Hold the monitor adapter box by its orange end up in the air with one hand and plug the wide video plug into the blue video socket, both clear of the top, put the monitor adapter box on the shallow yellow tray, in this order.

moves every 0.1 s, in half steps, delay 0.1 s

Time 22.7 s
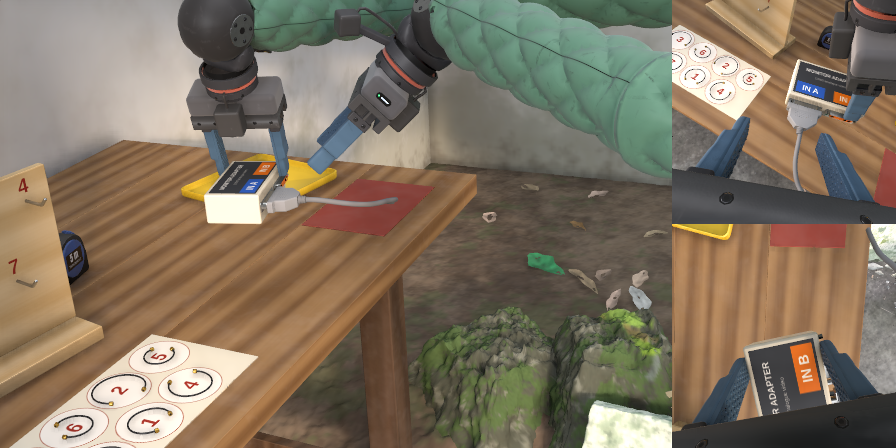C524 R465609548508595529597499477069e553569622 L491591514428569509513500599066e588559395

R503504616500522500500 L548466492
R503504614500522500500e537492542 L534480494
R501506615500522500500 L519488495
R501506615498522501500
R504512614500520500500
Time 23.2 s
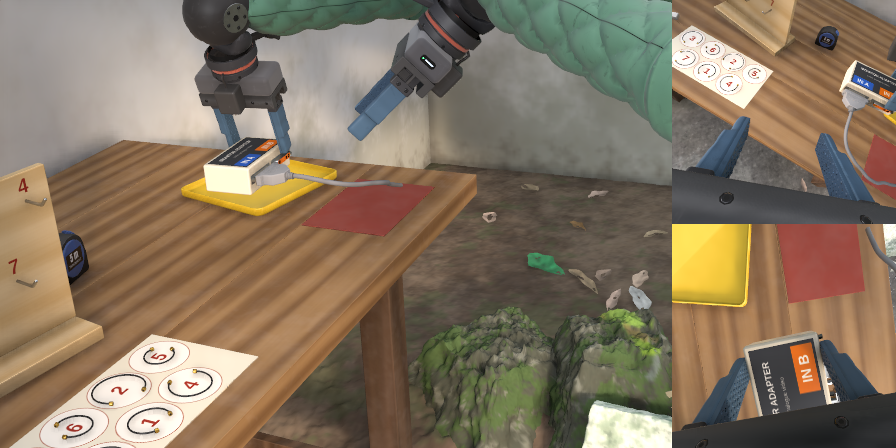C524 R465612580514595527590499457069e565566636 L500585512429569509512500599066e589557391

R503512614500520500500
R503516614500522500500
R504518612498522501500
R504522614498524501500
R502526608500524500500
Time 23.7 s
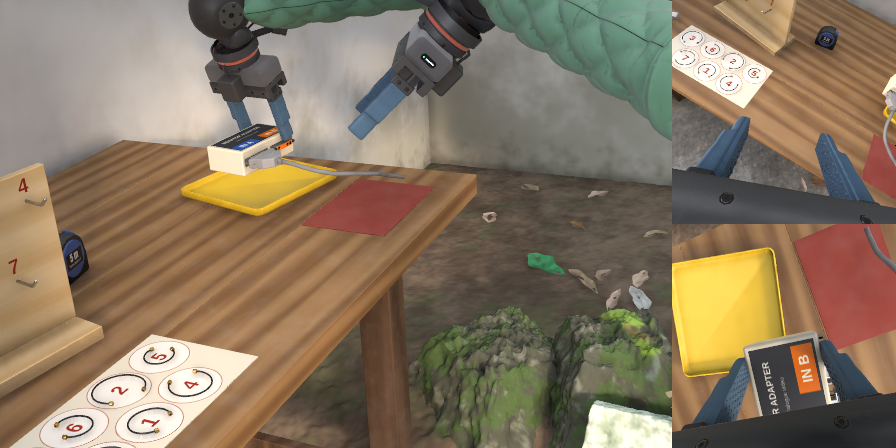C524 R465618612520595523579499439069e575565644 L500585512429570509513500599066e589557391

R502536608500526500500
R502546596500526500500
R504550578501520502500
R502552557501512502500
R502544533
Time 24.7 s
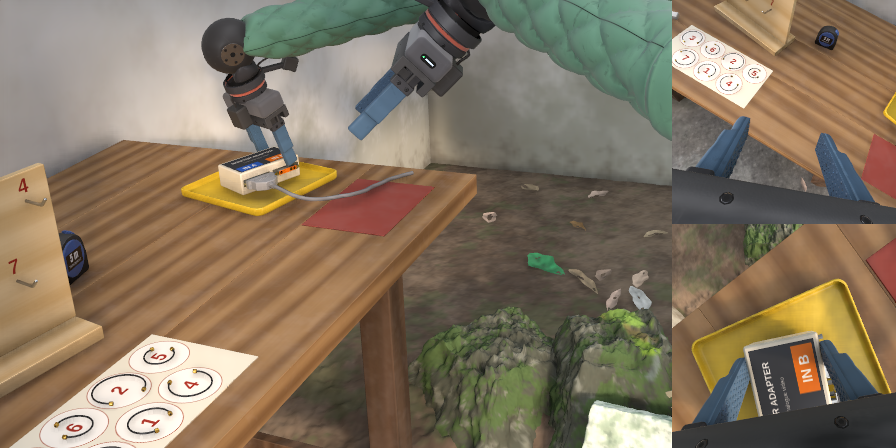C524 R464639641525595519563499423069e577567646 L500585512429570509513500599066e589557391

hold
hold
R502496499500500500512
hold
hold
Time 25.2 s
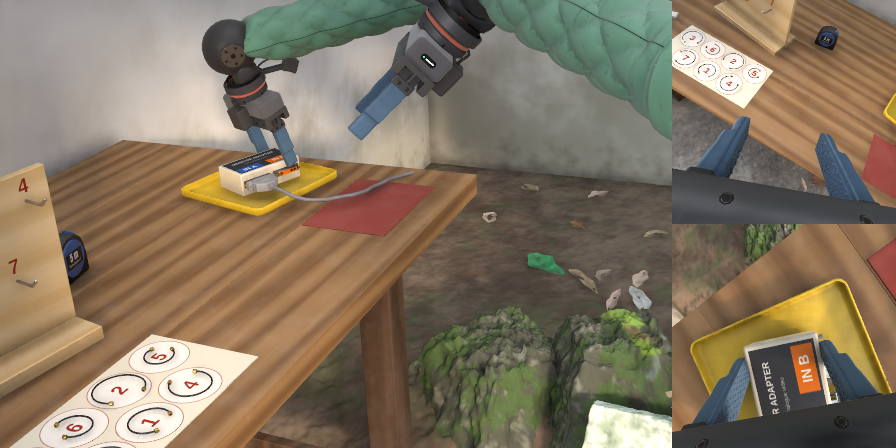C524 R464639641525595519563499423082e577567646 L500585512429570509513500599066e589557391

hold
R504492499498500501519
R501478497
R501458497
R499436496e480494486
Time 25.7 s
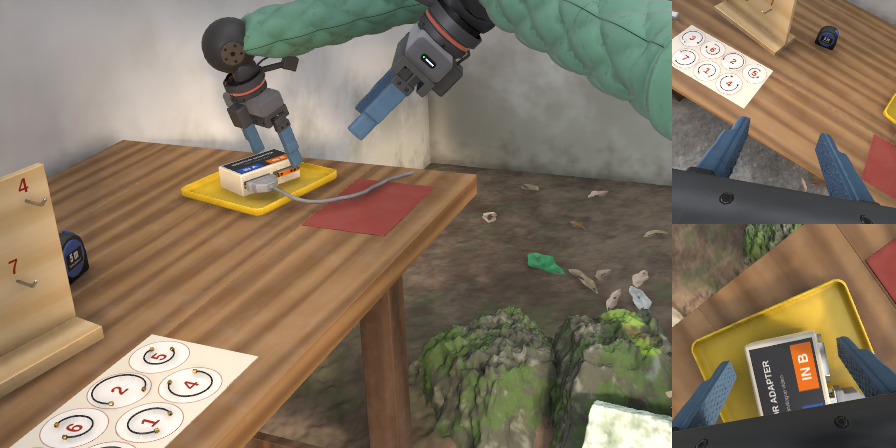C524 R464637641525595518563498423100e577566646 L500585512429570509513500599066e589557391

R496418495
R493408492
R494416489
R494430489
R495450493
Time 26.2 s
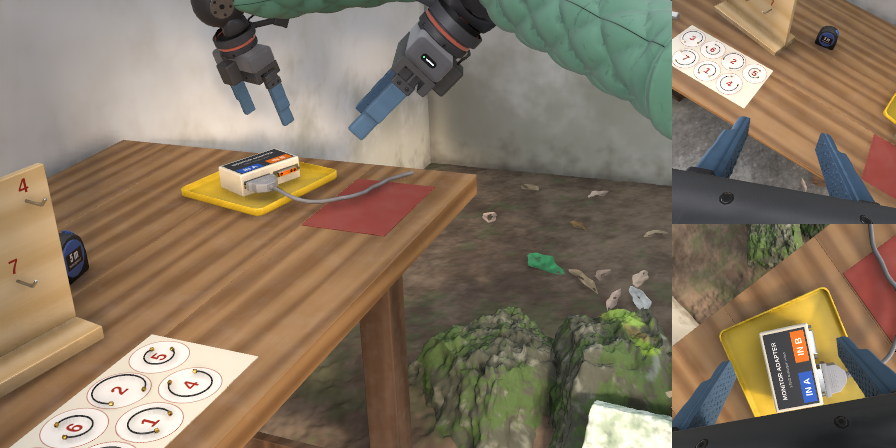C524 R462616639524595518563498423100e576563645 L500585512429570509513500599066e589557391

R499472496
hold
hold
hold
hold
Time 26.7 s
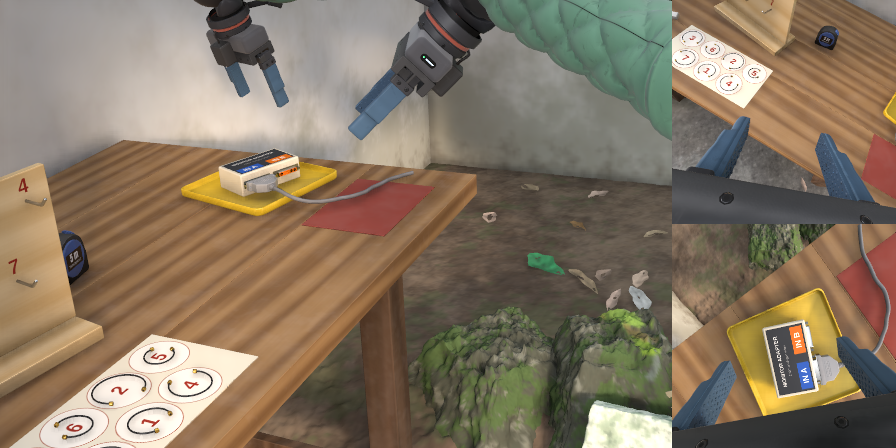C524 R461612639524595518563498423100e575563644 L500585512429570509513500599066e589557391

hold
hold
hold
hold
hold
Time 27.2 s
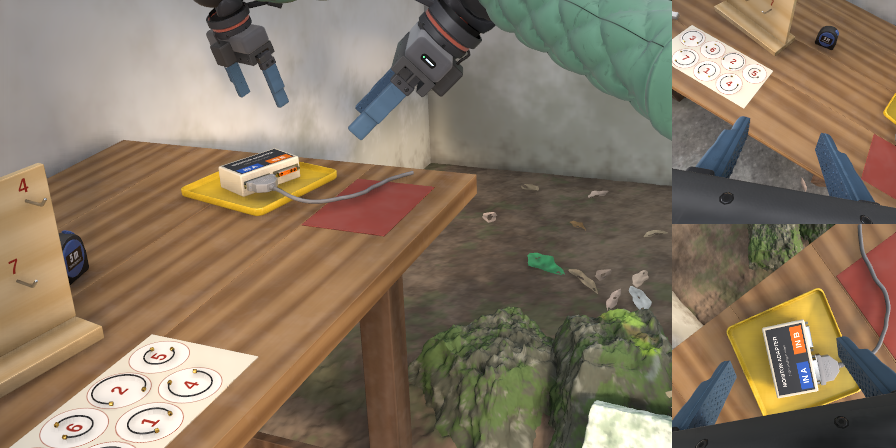C524 R461612639525595518563498423100e575563644 L500585512429570509513500599066e589557391

done
